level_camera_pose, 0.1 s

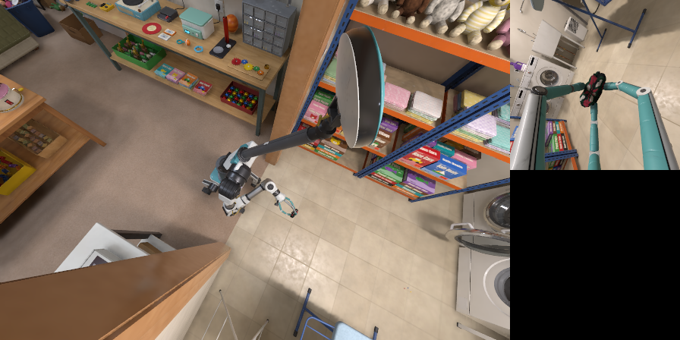R 358 1321 174, 67 42 -61, -31 91 29, 39, tips 0 -29 199, 21 10 199, -23 11 199. Base. Camera 1848, 4 93 37, 100 -5 0
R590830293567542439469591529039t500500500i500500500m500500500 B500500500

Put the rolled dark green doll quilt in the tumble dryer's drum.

R589830294567542439469591529024t500518496i489487496m511486495 B563501501
